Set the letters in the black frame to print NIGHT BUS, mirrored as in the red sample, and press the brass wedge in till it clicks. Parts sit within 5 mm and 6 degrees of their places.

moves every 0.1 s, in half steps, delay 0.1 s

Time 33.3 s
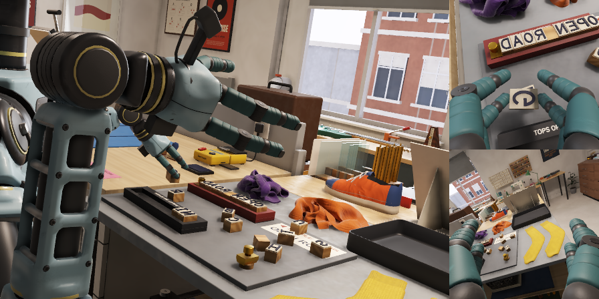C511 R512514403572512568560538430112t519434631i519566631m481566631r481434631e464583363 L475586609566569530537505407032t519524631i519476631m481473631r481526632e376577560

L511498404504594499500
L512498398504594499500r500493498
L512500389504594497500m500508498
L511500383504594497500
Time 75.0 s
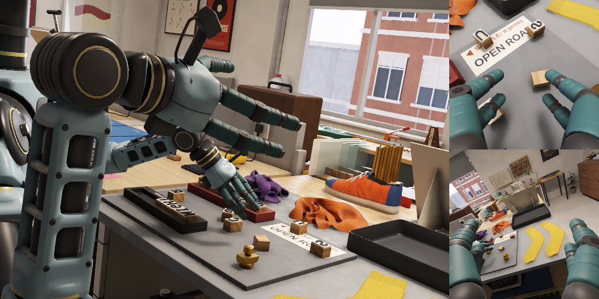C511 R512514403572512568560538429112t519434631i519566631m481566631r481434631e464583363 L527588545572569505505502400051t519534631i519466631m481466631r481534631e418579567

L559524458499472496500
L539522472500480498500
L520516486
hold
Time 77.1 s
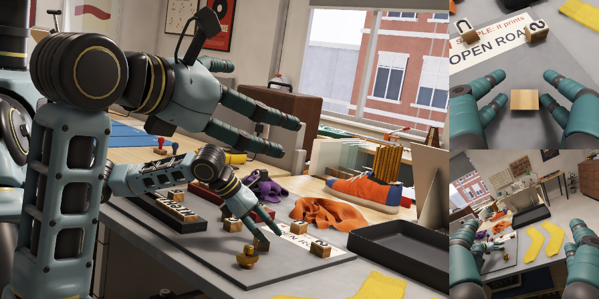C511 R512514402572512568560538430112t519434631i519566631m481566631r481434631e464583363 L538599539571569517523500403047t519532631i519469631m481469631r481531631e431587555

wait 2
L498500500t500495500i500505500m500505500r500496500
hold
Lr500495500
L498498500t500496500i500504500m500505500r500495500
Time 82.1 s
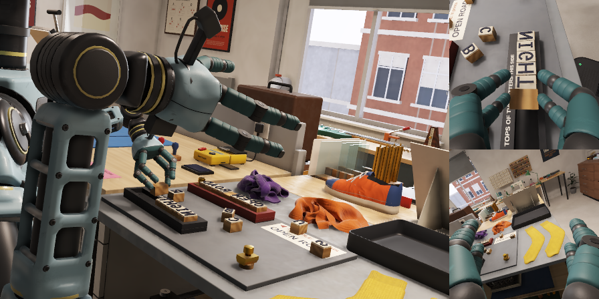C511 R512514403572512568560537430112t519434631i519566631m481566631r481434631e464583363 L468589580552568448423512438033t519525631i519475631m481474632r481526631e380573566

L499522494
L499522496m500513496
L498520498m500514496
L496514499
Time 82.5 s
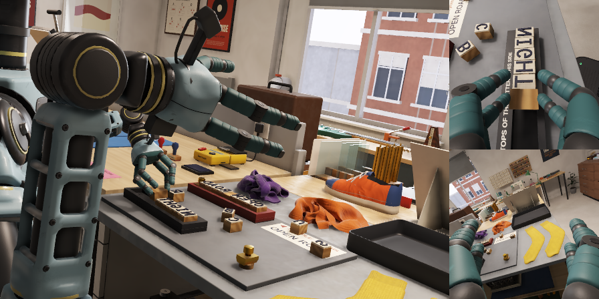C511 R512514403572512568560537430112t519434631i519566631m481566631r481434631e464583363 L468592579552568448423512438033t519525631i519475631m481474631r481526631e379575564

L495510497r500486497
L495508497
L497510496m500514496
L502514498495500507500
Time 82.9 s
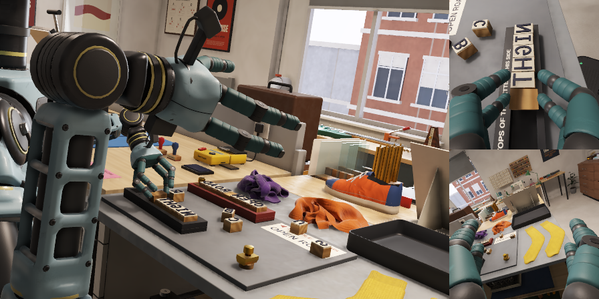C511 R512514403572512568560537430112t519434631i519566631m481566631r481434631e464583363 L467594579552568448423512438033t519525631i519475631m481474631r481525631e379575564

L506516499490500512500m500515496r500486496
L508514498489500515500
L510510498489498515500
Lm500516495
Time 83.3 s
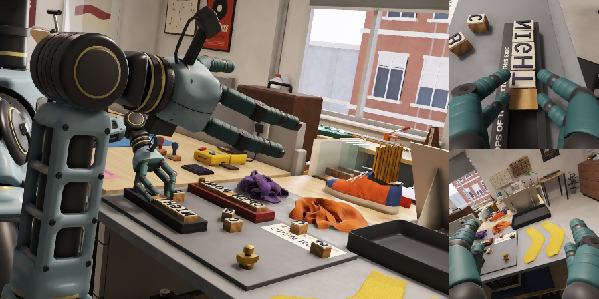C511 R512514403572512568560537430112t519434631i519566631m481566631r481434631e464583363 L468597579549568445422506438033t519525631i519475631m481474631r481525631e380574565

hold
L500502498498500502500m500517495r500486496
hold
L500500498m500517495
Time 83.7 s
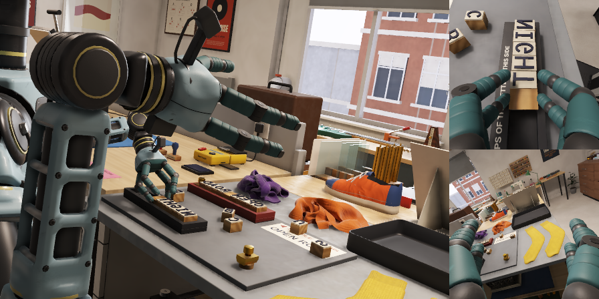C511 R512514403572512568560537430112t519434631i519566631m481566631r481434631e464583363 L469597579546569443422500437033t519525631i519475631m481474631r481525631e382573567

hold
Lt500510500i500491500m500507497r500496498
Lm500506497r500498498
Lt500508500m500504498r500499498
Lm500503498r500500498
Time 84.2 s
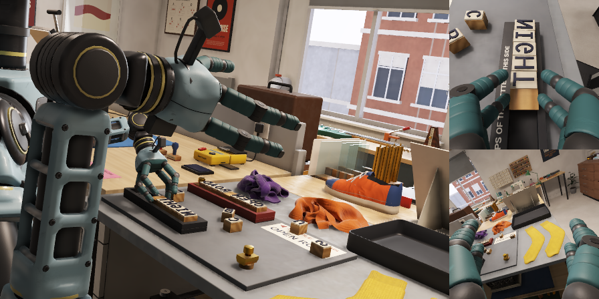C511 R512514403572512568560537430112t519434631i519566631m481566631r481434631e464583363 L469597579546569443422500437045t519531631i519470631m481474630r481526631e382573567

Lm500501499r500501499
Lm500500499r500502500
Lm500498500r500503501
Lm500497501r500504501
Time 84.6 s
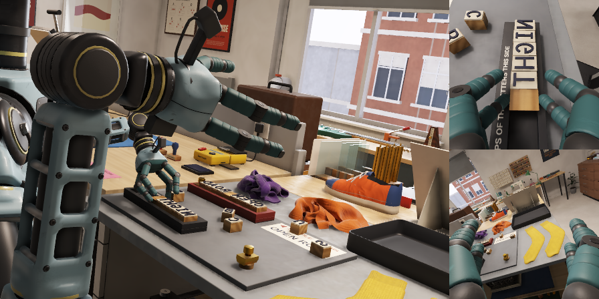C511 R512514403572512568560537430112t519434631i519566631m481566631r481434631e464583363 L469597579546568443422500437051t519534631i519467631m481473630r481528629e382573567

L498496498m500496501r500505501
L498490498m500495501
L500480498m500495501
L500470498
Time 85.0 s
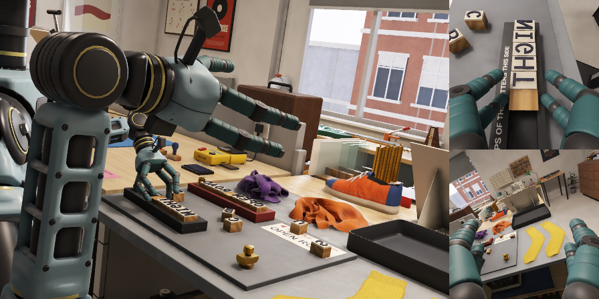C511 R512514403572512568560537430112t519434631i519566631m481566631r481434631e464583363 L469597579546568443422500437051t519534631i519467631m481470630r481532630e382573567

L502460498
L508454498500496498500
L520456498500490500500
L536460499500484500500e509484514
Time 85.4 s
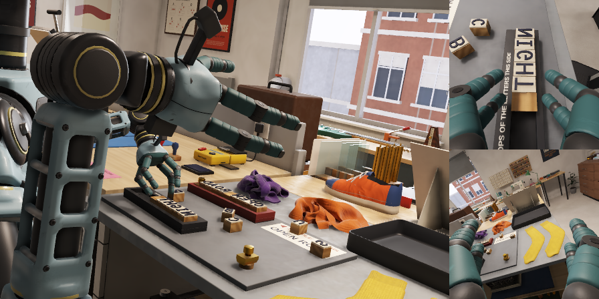C511 R512514403572512568560537430112t519434631i519566631m481566631r481434631e464583363 L470592579546568443422500437051t519534631i519467631m481467631r481533631e383572568

L557468499500474500500
L577478499500466498500
L593486497500460498500
L600492498500456498500
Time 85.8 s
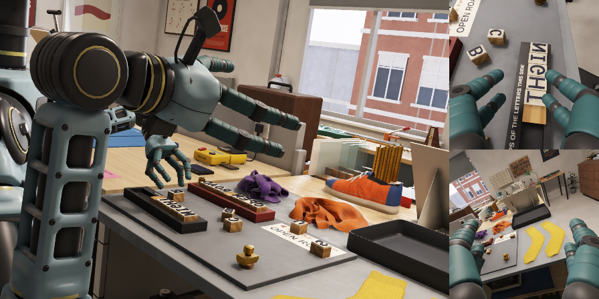C511 R512514403572512568560537430112t519434631i519566631m481566631r481434631e464583363 L478586579552569450431500428051t519534631i519467631m481466631r481533631e385570571

L604496497502454500500
L604500499502454498500
L604506497502454498500
L604512499502454498500e543458530
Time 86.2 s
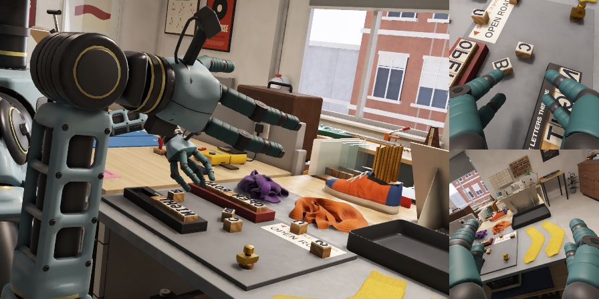C511 R512514403572512568560537430112t519434631i519566631m481566631r481434631e464583363 L495586579562569464450500413051t519534631i519466631m481466631r481533631e391566575

L596520499500456498500e546460527
L582526500502462498500e545472520
L563528499502470498500e538492509
L543526501502478498500e531504502
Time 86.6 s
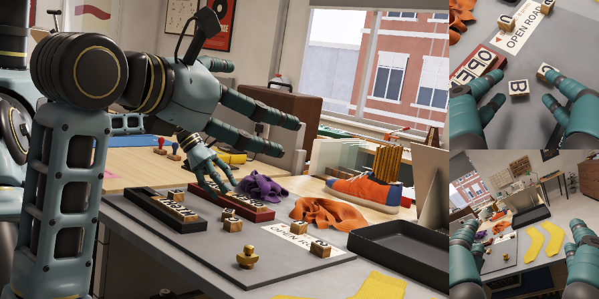C511 R512514403572512568560537430112t519434631i519566631m481566631r481434631e464583363 L510588579568569478469500405051t519534631i519466631m481466631r481533631e398560579

L527520501500486498500e520506500
Le512504500
hold
hold
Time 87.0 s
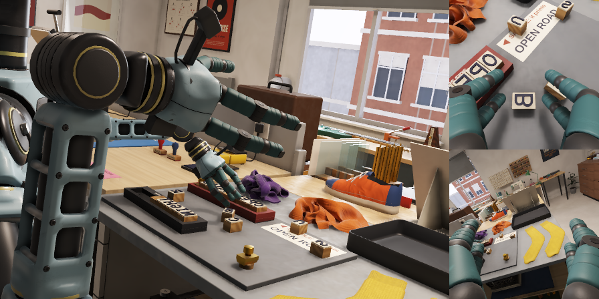C511 R512514403572512568560537430112t519434631i519566631m481566631r481434631e464583363 L517592579571569486481500402051t519534631i519466631m481466631r481533631e402561579

hold
hold
L498506498t500497500i500504500m500504500r500496500
L498514498t500492499i500512498m500512498r500488498
L498530498t500496499i500506499m500506499r500495499
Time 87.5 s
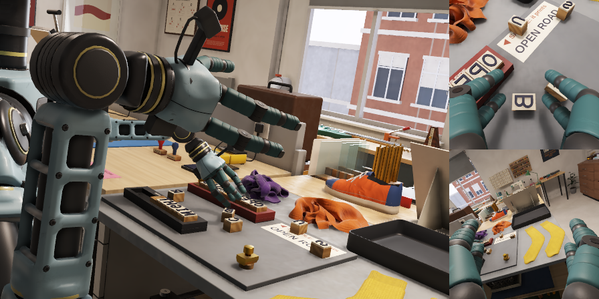C511 R512514403572512568560537430112t519434631i519566631m481566631r481434631e464583363 L518593579571569487482500402051t519533631i519467631m481467631r481533631e402561579

L498540500t500501500i500498500m500499500r500502500
L498536500r500506501
L498526498m500495501
hold
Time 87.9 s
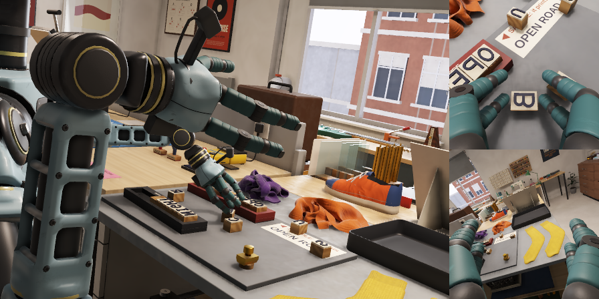C511 R512514403572512568560538430112t519434631i519566631m481566631r481434631e464583363 L518598579571569487482500402045t519531631i519470631m481471631r481530630e402563578

Li500499500
hold
hold
L498500500t500495500i500505500m500505500r500495500
hold
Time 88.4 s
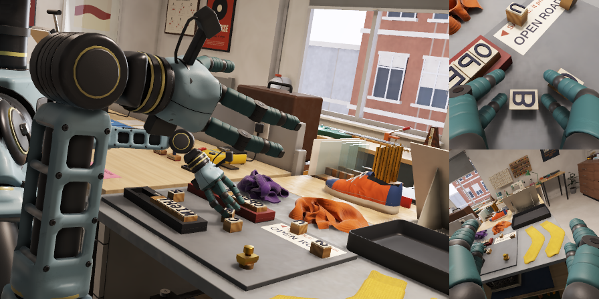C511 R512514403572512568560537430112t519434631i519566631m481566631r481434631e464583363 L517600579571569487482500402048t519532631i519468631m481468631r481532631e402564578

Li500505500m500505500
L498496498t500496500i500505500m500504500r500495500
L498490498t500496500i500507499m500507499r500494499
L498482498t500486496i500521493m500522493r500479494
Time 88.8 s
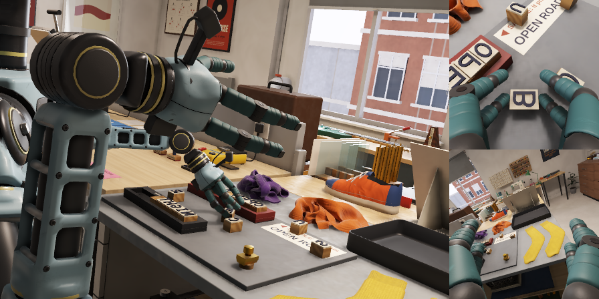C511 R512514403572512568560537430112t519434631i519566631m481566631r481434631e464583363 L517600579571569487482500402039t519527631i519472631m481473631r481528631e402564578

L498470498t500478491i500533485m500535484r500466485
L498458498t500502501i500497501m500501500r500498500
L492448500502502500500
L482442500502506500500
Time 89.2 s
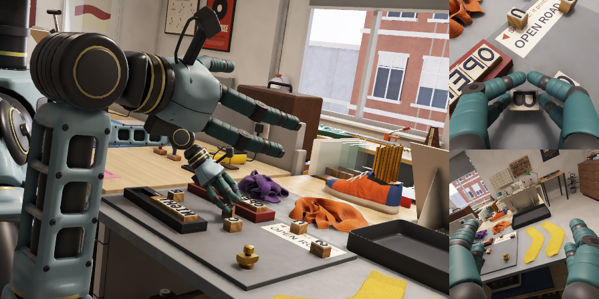C511 R512514403572512568560537430112t519434631i519566631m481566631r481434631e464583363 L517596579571569487482500402000t519511626i519496624m481475631r481526631e402562579

L464446503502514500500i500489503m500502500r500497500
L444454505504522499500m500503500r500496500
L420468506506530499500
L400480510506538499500m500504499r500496500
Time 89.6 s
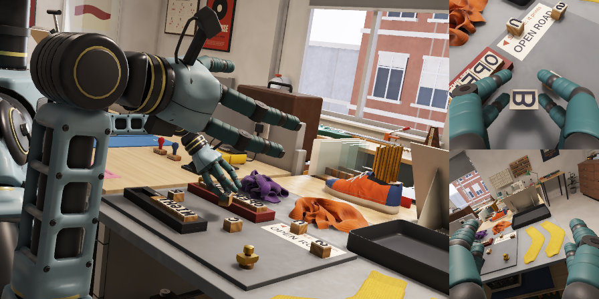C511 R512514403572512568560538430112t519434631i519566631m481566631r481434631e464583363 L513588580571569484476501403032t519524631i519477631m481473632r481527631e398558580

L386488513505542497500r500495500
L378494514507546496500m500505499r500495499
L376498515507546496500m500505499
L376500515507546496500m500506499
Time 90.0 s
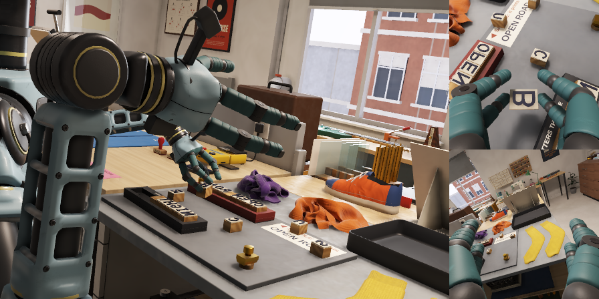C511 R512514403572512568560537430112t519434631i519566631m481566631r481434631e464583363 L496585582567568471456505410032t519525631i519476631m481473632r481526632e389565575

L378502514507546496500r500494499
L380502514505546497500
L392504512505542497500m500507498r500494498
L408506510504536497500
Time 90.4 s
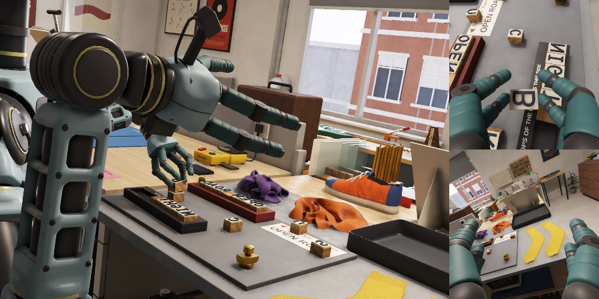C511 R512514403572512568560537430112t519434631i519566631m481566631r481434631e464583363 L479585584561568460438510422033t519525631i519476631m481473632r481526632e382571569

L432508506504528497500r500493498
L454510503502518500500m500507499
L474510501m500508499
L486508501r500492498
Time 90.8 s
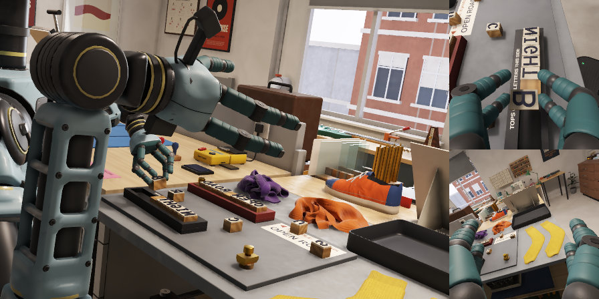C511 R512514403572512568560537430112t519434631i519566631m481566631r481434631e464583363 L465586585554568450424513436033t519525631i519476631m481474631r481526631e379572566

Lm500508498
L496502499500502500500
Lm500509498r500491498
hold
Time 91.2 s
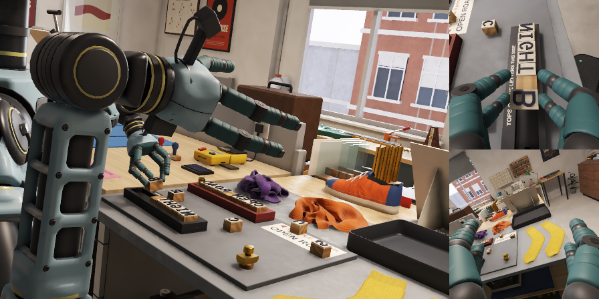C511 R512514403572512568560537430112t519434631i519566631m481566631r481434631e464583363 L463587585552568449423513438033t519525631i519476631m481474631r481526631e378572566

Lm500509498
Lr500490498
L500502498
L501510496500502500500m500510498
L501516494
L501522494m500510497r500489497
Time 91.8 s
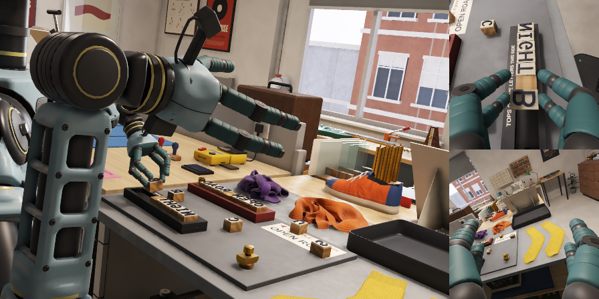C511 R512514403572512568560537430112t519434631i519566631m481566631r481434631e464583363 L463588585552568449422513438033t519525631i519476631m481474631r481526631e379572566

L501522496
L500520498m500511497e496498499
L498516498500500500500
L495512497r500489497
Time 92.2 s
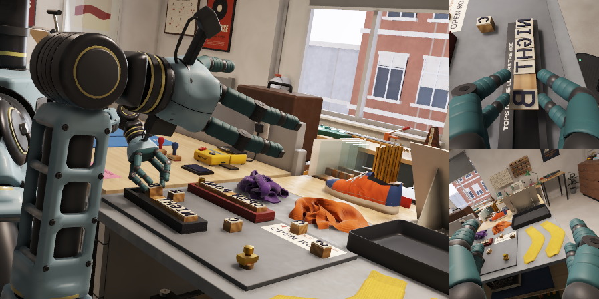C511 R512514403572512568560537430112t519434631i519566631m481566631r481434631e464583363 L464592585552568448422513439033t519525631i519476631m481474631r481526631e378573565

L495510495r500488497
L495510497m500512497
L500512498497500505500
L504514501492500512500
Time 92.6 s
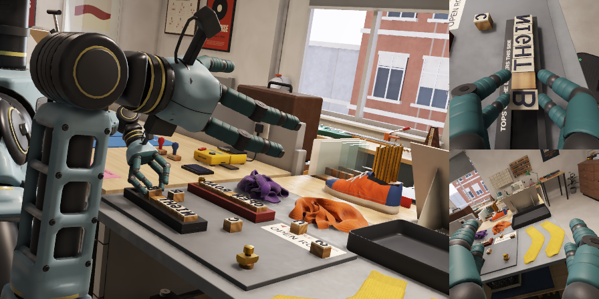C511 R512514403572512568560537430112t519434631i519566631m481566631r481434631e464583363 L463594584552568448422512439033t519525631i519476631m481474631r481526631e378573565

L508514500489500515500
L510512498489500515500m500513497r500487497
L507506496490500512500
hold
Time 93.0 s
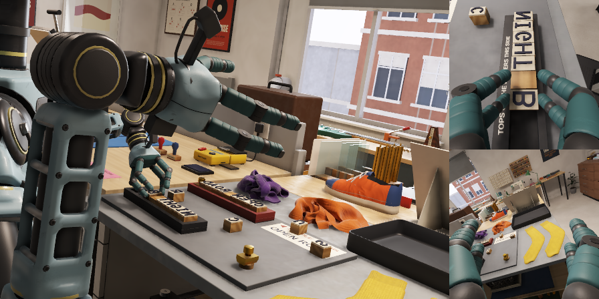C511 R512514403572512568560537430112t519434631i519566631m481566631r481434631e464583363 L464596584547569445421504438033t519525631i519476631m481474631r481526631e380571567

L502500498
hold
Lm500514497
Lr500486497
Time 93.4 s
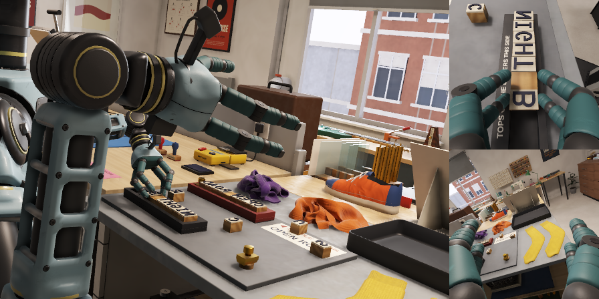C511 R512514403572512568560537430112t519434631i519566631m481566631r481434631e464583363 L465597584545569443421500438033t519525631i519476631m481475631r481526631e381570569

hold
Lm500514496r500486496
Lt500510500i500490500m500504498r500496498
Lm500502498r500497498
Lm500501498r500499498
Lm500500499r500500499
L498498498m500499499r500501499
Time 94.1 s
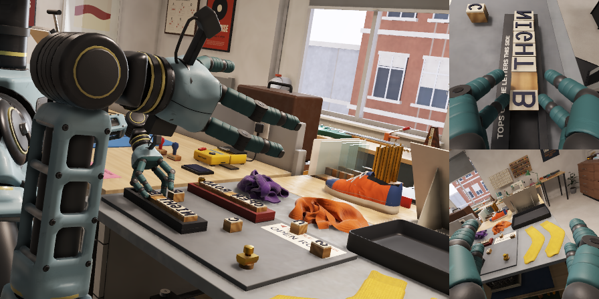C511 R512514403572512568560537430112t519434631i519566631m481566631r481434631e464583363 L465597584545569443421500438051t519534631i519467631m481473630r481527630e381570569

Lm500498500r500502500
Lm500497500r500503500
Lm500495501r500505501
L498496498m500495501r500505501
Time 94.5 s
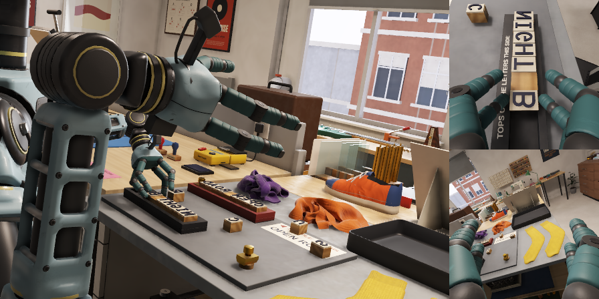C511 R512514403572512568560537430112t519434631i519566631m481566631r481434631e464583363 L465597584545569443421500438052t519534631i519466631m481471630r481529630e381570569

L498490498m500496501r500504501
L500480498
L500470498m500498500
L504462497500496500500r500501500
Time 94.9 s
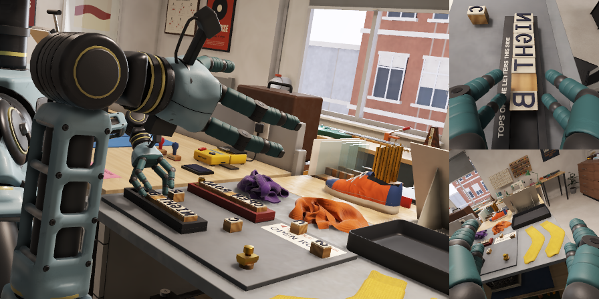C511 R512514403572512568560537430112t519434631i519566631m481566631r481434631e464583363 L465595584545569443421500438052t519534631i519466631m481467631r481533631e381570569

L512456498500492500500m500499500
L530456496500484500500
L552462494500474500500
L580470490500460500500
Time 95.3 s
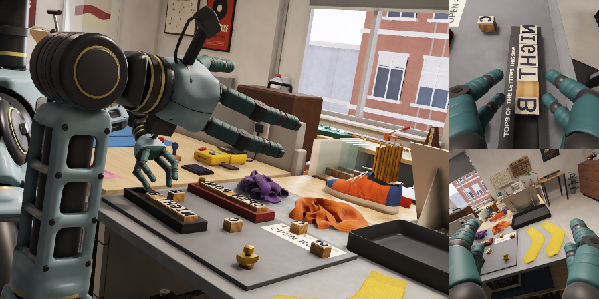C511 R512514403572512568560537430112t519434631i519566631m481566631r481434631e464583363 L468589584547569445425500434052t519534631i519466631m481466631r481534631e382569570

L605480487502446500500
L625486485502434498500e522486516
L636492485502428498500
L642494484500426498500
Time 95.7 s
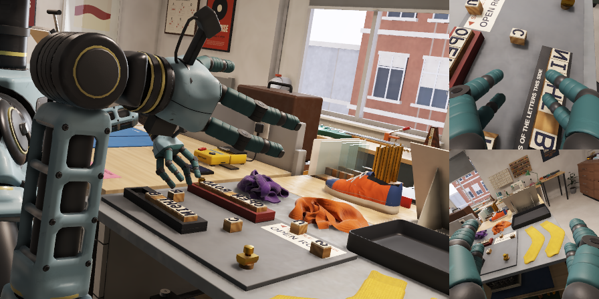C511 R512514403572512568560537430112t519434631i519566631m481566631r481434631e464583363 L483586583558570459443499418052t519534631i519466631m481466631r481534631e385568572

L644496483500426498500
L635496481501430496500
L616496487501436496500e574418542
L598498492501442496500e584474520
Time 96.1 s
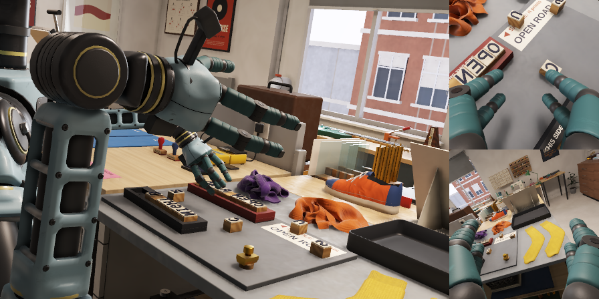C511 R512514403572512568560537429112t519434631i519566631m481566631r481434631e464583363 L506586581569571485480499402052t519534631i519466631m481466631r481534631e394558579

L599498496502442498500e604546491
L615498493502438498500
L634496485502432498500
L645496479502428498500
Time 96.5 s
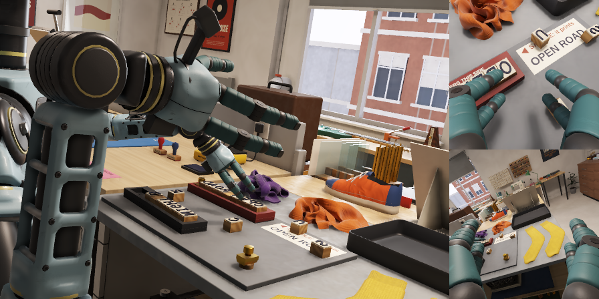C511 R511514403572512568560537430112t519434631i519566631m481566631r481434631e464583363 L523586581570571508512500401052t519534631i519466631m481466631r481534631e409560580

L648500476502426500500
L646506477502426500500
L634512477502432500500
L614520479504440499500
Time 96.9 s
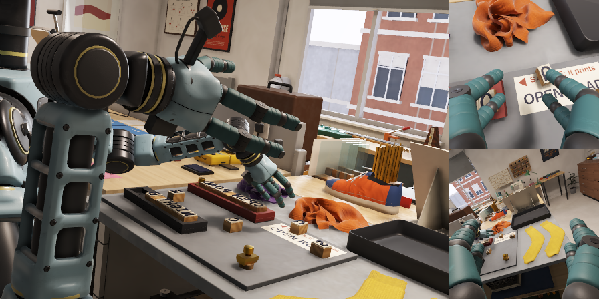C511 R512514403572512568560538429112t519434631i519566631m481566631r481434631e464583363 L549588579559572537554499416052t519534631i519466631m481466631r481534631e439570566

L588522482504452499500
L560522486504466499500
L535516491504480499500
L515510495502490500500
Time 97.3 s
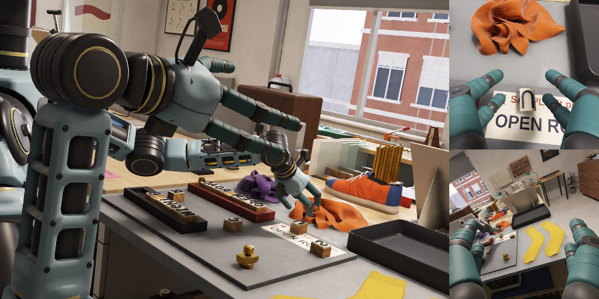C511 R512514402572512568560538430112t519434631i519566631m481566631r481434631e464583363 L563591577547571552574500433052t519534631i519466631m481466631r481534631e460564549

hold
hold
hold
L498500498
Lt500495500i500505500m500505500r500495500
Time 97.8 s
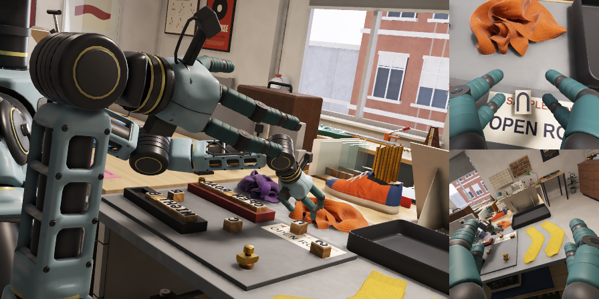C511 R512514402572512568560538430112t519434631i519566631m481566631r481434631e464583363 L565592577546571554576500435052t519534631i519466631m481466631r481534631e463562546

L496504499
L496510501t500495500m500505500r500495500
L494520501t500495500i500505500m500505500r500495500
L494530501t500495499i500506499m500506499r500494499
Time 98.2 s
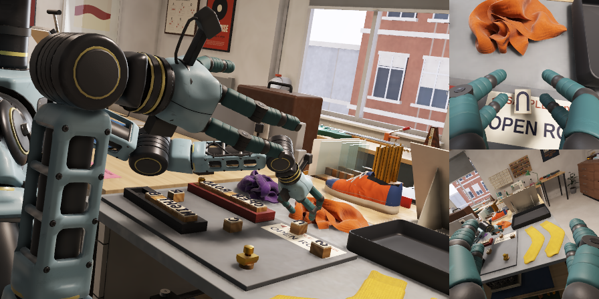C511 R512514402572512568560538430112t519434631i519566631m481566631r481434631e464583363 L565593577546571554576500435043t519530631i519470631m481470631r481529631e463562546

L496534499t500485496i500523494m500522494r500477494
L496532499t500494499i500508499m500508499r500492499
L496524499t500502501i500497501m500498501r500503501
L496518501m500491503r500510503
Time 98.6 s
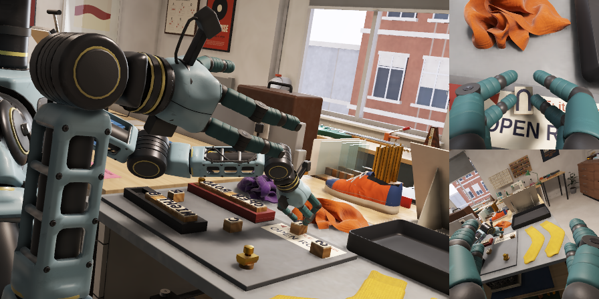C511 R512514402572512568560538430112t519434631i519566631m481566631r481434631e464583363 L564598577546571554576500435019t519519629i519484628m481482629r481517629e462564545

Lm500492502r500509502
Lm500496501r500504501
Lm500499500r500501500
hold
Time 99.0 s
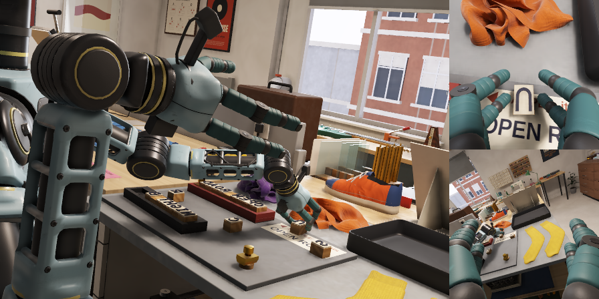C511 R512514403572512568560538430112t519434631i519566631m481566631r481434631e464583363 L564600577546571554576500435035t519526631i519474631m481473631r481527632e462565545

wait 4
L496498501
hold
hold
hold
Lt500494500i500505500m500505500r500494500
L498500500
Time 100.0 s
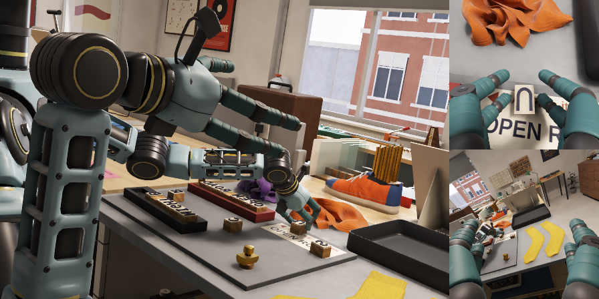C511 R512514402572512568560538430112t519434631i519566631m481566631r481434631e464583363 L564600577546571554576500435036t519526631i519474631m481474631r481526631e462565545

Li500505500m500505500
L498496500t500497500i500505500m500505500r500496500
L496490501t500493498i500510497m500511497r500489497
L496482501t500486495i500520493m500521492r500479492e502490508
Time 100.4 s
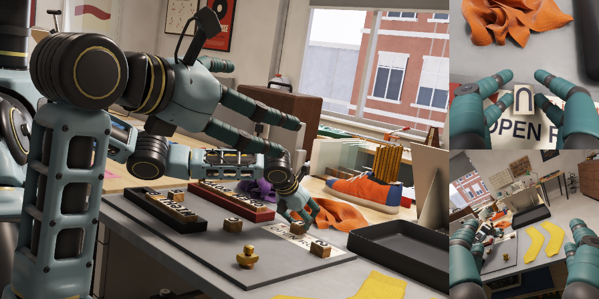C511 R512514402572512568560538430112t519434631i519566631m481566631r481434631e464583363 L564600577546571554576500435025t519520631i519479631m481478631r481521631e462565545

L496470501t500501500i500500501m500502500r500498500
L498456500t500504502i500495502m500502500
L496446501500504500500t500508503r500498500
L496442501500510500500t500503501
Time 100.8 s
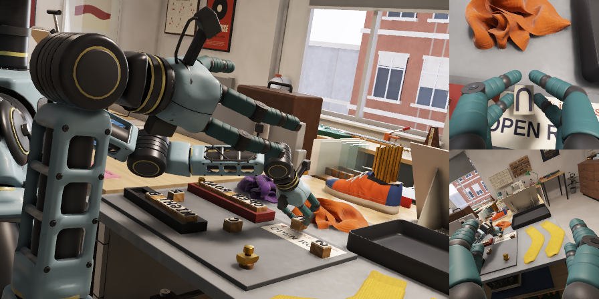C511 R512514403572512568560538430112t519434631i519566631m481566631r481434631e464583363 L564596577546571554576500435013t519516630i519487630m481479632r481521632e462563546

L494446501500518500500m500504499
L494456501500528500500r500496499
L492468502500540500500
L490480502500550498500m500505499r500495498
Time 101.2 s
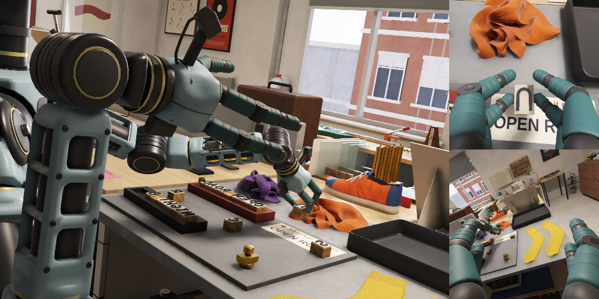C511 R512514402572512568560538430112t519434631i519566631m481566631r481434631e464583363 L564588577550571550570500429021t519518631i519482631m481479632r481521632e460562550

L488488502500558498500
L488492502500562498500r500495498
L488496502500562500500m500506498r500494498
L490498502500562500500e466496535
